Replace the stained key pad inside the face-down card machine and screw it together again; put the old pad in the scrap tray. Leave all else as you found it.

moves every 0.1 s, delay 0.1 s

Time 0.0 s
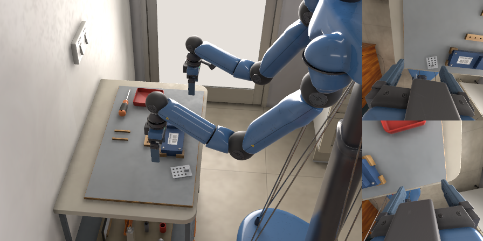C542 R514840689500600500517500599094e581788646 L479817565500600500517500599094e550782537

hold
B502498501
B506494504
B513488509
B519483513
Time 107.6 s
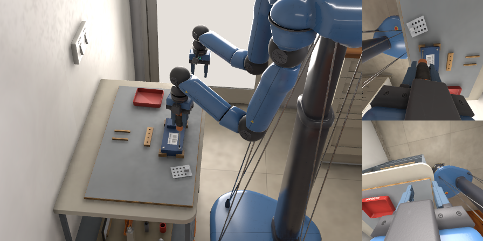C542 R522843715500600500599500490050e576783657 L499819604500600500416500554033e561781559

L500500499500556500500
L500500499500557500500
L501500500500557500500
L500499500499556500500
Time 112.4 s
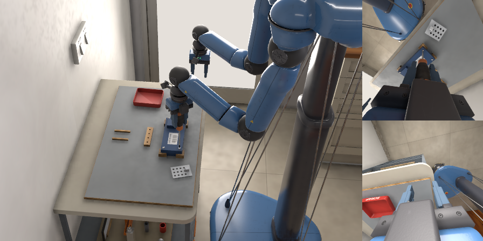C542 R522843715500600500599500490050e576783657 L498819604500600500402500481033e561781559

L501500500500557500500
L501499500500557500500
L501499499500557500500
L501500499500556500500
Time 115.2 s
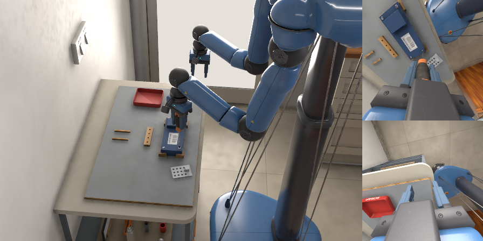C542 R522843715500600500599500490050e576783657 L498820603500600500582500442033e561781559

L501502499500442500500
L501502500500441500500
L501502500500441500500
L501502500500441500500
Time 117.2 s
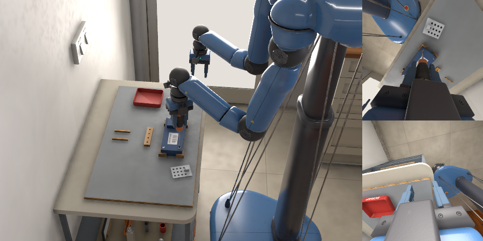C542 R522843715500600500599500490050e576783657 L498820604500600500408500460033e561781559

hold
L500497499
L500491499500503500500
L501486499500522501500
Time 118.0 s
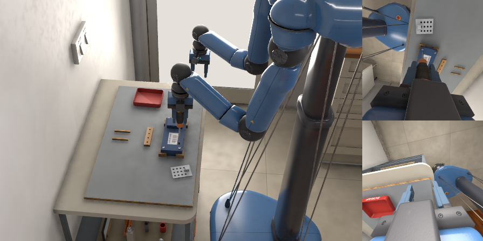C542 R522843715500600500599500490050e576783657 L498814604498600501402498521033e561781559

L496500500499551500500
L495500500499551500500
L495500500499551500500
L494500500499551500500
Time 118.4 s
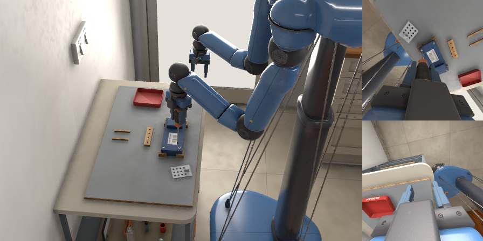C542 R522843715500600500599500490050e576783657 L496814604499600500454499589033e559781560

L493499500500551500500
L493499500500550500500
L492500501499550500500
L492500501499550500500
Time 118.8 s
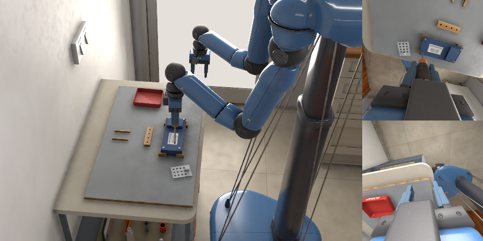C542 R522843715500600500599500490050e576783657 L493815604500600500530500596033e556780561

L492499500500550500500
L492499500500551500500
L492499500500551500500
L492500500500550500500
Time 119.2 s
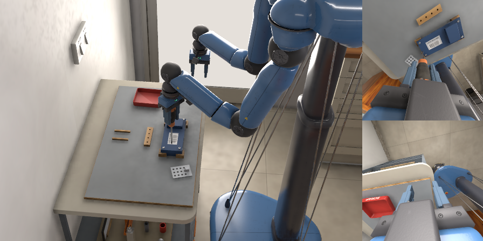C542 R522843715500600500599500490050e576783657 L489814604500600500588500547033e553779562

L492500501500550500500
L493499501500551501500
L493499500500551501500
L494499500500551500500
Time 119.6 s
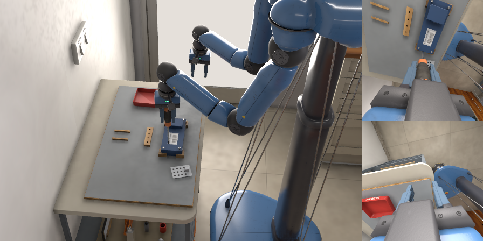C542 R522843715500600500599500490050e576783657 L486814604500600500596500472033e551778563

L494499501500551500500
L495500501500551500500
L496500501500551500500
L497501501500551501500
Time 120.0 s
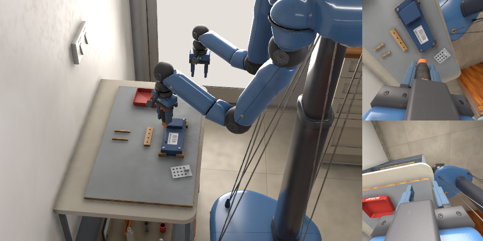C542 R522843715500600500599500490050e576783657 L484815605500600500556500417033e549777564

L497503501500551501500
L499505501500552500500
L499504501500548500500
L500502500500529500500
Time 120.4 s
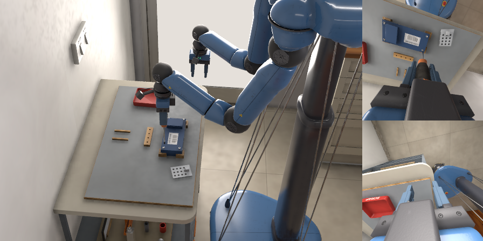C542 R522843715500600500599500490050e576783657 L483816605500600500473500404033e549777565

L500500500500510500500
hold
hold
L500499500500500500500
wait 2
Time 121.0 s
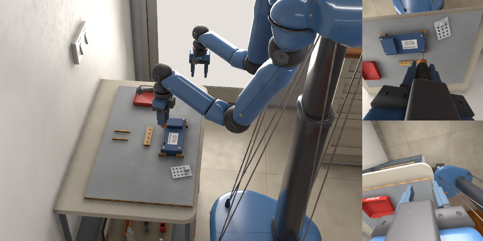C542 R522843715500600500599500490050e576783657 L482816605500600500464500407033e549777565

L499506500500501500500
L497512500
L498512500500501500500
L499509500500499500500
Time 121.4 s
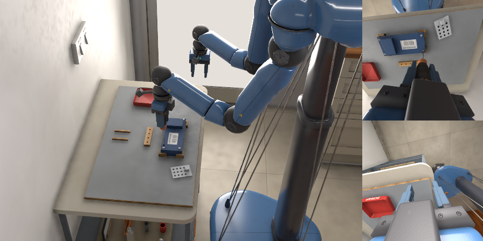C542 R522843715500600500599500490050e576783657 L481821605500600500463500407033e549777565

L500505500500491500500
L501502500500485500500
L501502500500489500500
hold
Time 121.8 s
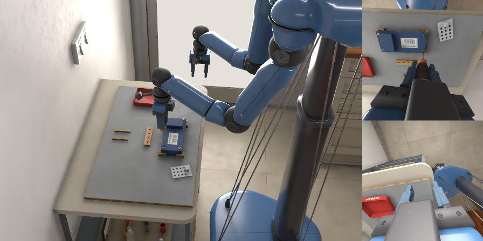C542 R522843715500600500599500490050e576783657 L482821605500600500477500403033e549777565

hold
L500502499500475500500
L500502499500450500500
L500502499500442500500
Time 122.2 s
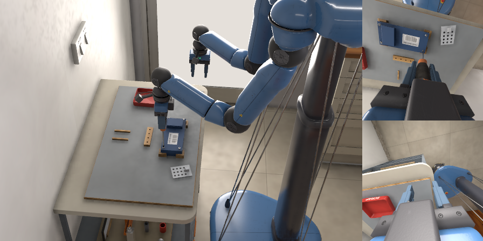C542 R522843715500600500599500490050e576783657 L481821605500600500526500403033e549777564

L500502499500442500500
L501502499500442500500
L501502499500441500500
L501502499500441500500
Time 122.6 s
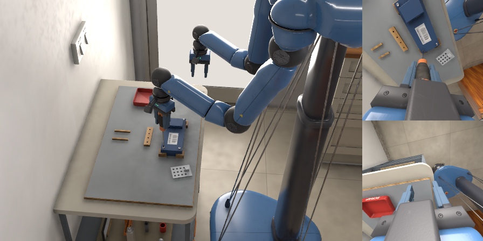C542 R522843715500600500599500490050e576783657 L482821605500600500591500459033e549777564

L501502499500442500500
L501502499500442500500
L501502500500441500500
L501502500500441500500
